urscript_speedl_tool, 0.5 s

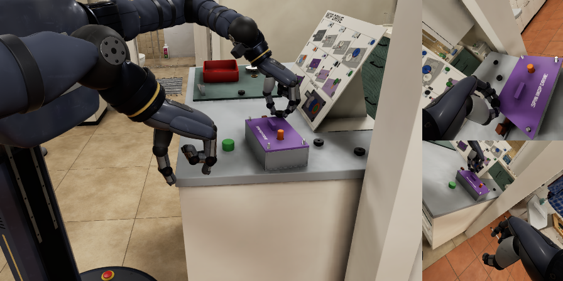R -46 280 450, 0 100 0, 90 0 43, 27, tips 15 17 124, 15 75 125, 6 43 74, -10 41 66, -21 39 59. L 165 335 821, 0 100 0, -93 0 37, 15, tips 14 -31 124, 23 -62 125, 6 -60 125, -10 -40 58, -21 -40 53. Base. Camera 1286, -2 45 89, 100 4 0

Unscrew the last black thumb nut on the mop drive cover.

speedl(in_tool([0.000, 0.000, 0.000, 0.00, 0.00, 0.00]), a=5) # right
rq_move(184) # right
set_thumb([0.000, 0.000, 0.000]) # right
set_index([0.000, 0.000, 0.000]) # right
set_middle([0.000, 0.000, 0.000]) # right
set_ring([0.000, 0.000, 0.000]) # right
set_little([0.000, 0.000, 0.000]) # right
speedl(in_tool([0.000, -0.002, 0.001, 0.00, 0.00, -2.03]), a=5) # left
rq_move(254) # left
set_thumb([0.000, 0.000, 0.000]) # left
set_index([0.000, 0.000, 0.000]) # left
set_middle([0.000, 0.000, 0.000]) # left
set_ring([0.000, -0.003, -0.004]) # left
set_little([-0.001, -0.002, -0.002]) # left
set_base([0.000, 0.000, 0.000])
